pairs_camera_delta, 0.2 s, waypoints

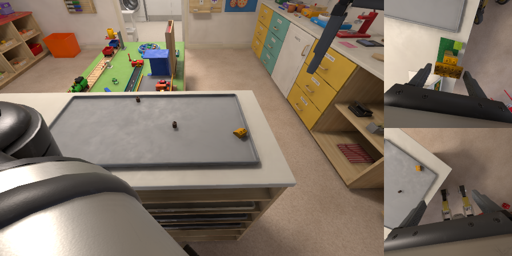R 228 -67 222, 0 70 72, 76 46 -45, 110. L -589 -29 358, 1 70 71, -1 71 -70, 77. Base. Head 40 46. Camera 430, 0 -70 -72

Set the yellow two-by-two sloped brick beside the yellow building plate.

R: position x=+0 y=+0 z=+0 | L: position x=+0 y=-9 z=-9 | head pan=-0.1 tilt=+0.0
